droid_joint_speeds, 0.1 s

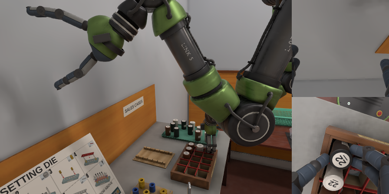R joints -29 -17 94 -39 -85 -76, 321 -164 66, -1 1 -100, -36 93 1, 31, tips 0 -25 145, 12 23 146, -12 23 146. L joints 27 14 137 0 -108 0, 559 469 601, 88 46 -13, -11 -6 -99, 126, tips 0 75 145, 12 -74 147, -12 -74 147. Torso joints 813. Base. Camera 201 748 604, 44 -86 -28, -90 -44 -6

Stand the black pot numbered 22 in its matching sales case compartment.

[0.00, 0.00, 0.00, 0.00, 0.00, 0.00, 0.70, 0.000, 0.000, 0.000, 0.000, 0.000, 0.000, 0.000, 0.000, 0.000, 0.00, 0.00, 0.00, 0.00, 0.00, 0.00, 0.00, 0.000, 0.000, 0.000, 0.000, 0.000, 0.000, 0.000, 0.000, 0.000, 0.000, 0.000, 0.000, 0.00]
